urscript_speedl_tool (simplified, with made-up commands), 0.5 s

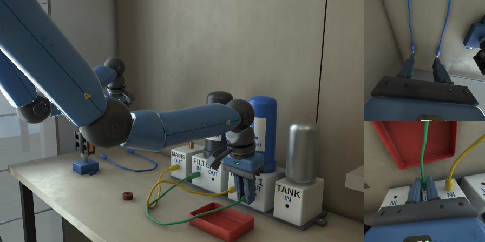R 167 353 818, 15 98 14, -67 0 74, 16. L -242 253 1293, -1 95 31, -84 16 -52, 47. Base. Camera 410, 0 19 98, 100 -1 0

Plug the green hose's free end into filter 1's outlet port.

right: speedl(in_tool([-0.022, -0.001, 0.005, -0.01, -0.02, -0.02]), a=5)
right: rq_move(255)
left: speedl(in_tool([0.000, 0.000, 0.000, 0.00, 0.00, 0.00]), a=5)
left: rq_move(127)
set_base([0.000, 0.000, 0.000])
